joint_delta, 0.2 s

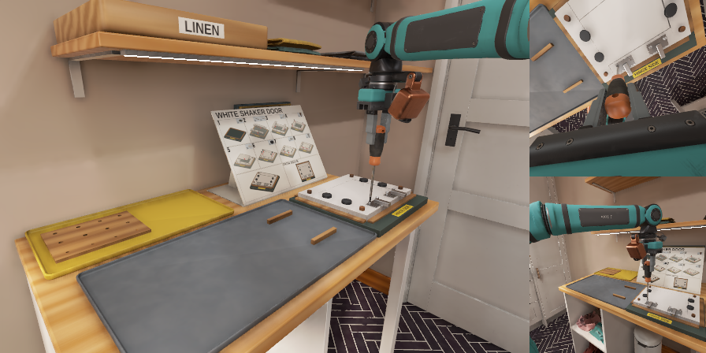R joints -1 -5 93 0 92 165, 601 8 217, 0 0 -100, 27 -96 0, 31. Base. Camera -92 430 352, 94 -18 -30, -19 -98 1

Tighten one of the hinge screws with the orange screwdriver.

R500499498500503195494 B500500500
